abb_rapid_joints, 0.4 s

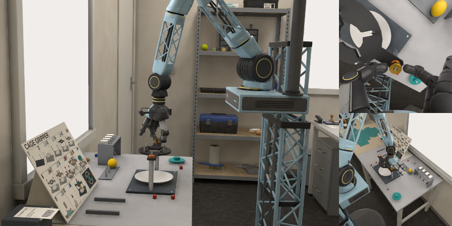R joints -24 38 -16 133 48 14 28, 516 77 160, 1 0 -100, 44 -90 0, 36, tips 0 -31 158, 30 125 157, 0 29 160, -30 125 157. Torso joints 651. Base. Camera 515 1873 574, -3 -99 -15, -100 2 3
MoveAbsJ [-24.1,38.4,-16.4,132.8,47.7,13.6,28.1], vmax, fine, tool0;
g_MoveTo 36.1;
Set_thumb [0.0,-30.8,157.5];
Set_index [30.3,125.1,156.6];
Set_middle [0.0,28.6,159.9];
Set_ring [-30.3,124.8,156.8];
Set_torso [651.0];
Set_base [0.0,0.0,0.0];

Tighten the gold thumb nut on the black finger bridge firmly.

MoveAbsJ [-15.1,37.5,-6.8,132.6,24.6,10.6,-3.8], vmax, fine, tool0;
g_MoveTo 35.8;
Set_thumb [0.0,-30.7,157.6];
Set_index [30.3,125.1,156.7];
Set_middle [0.0,28.4,160.0];
Set_ring [-30.3,125.9,156.6];
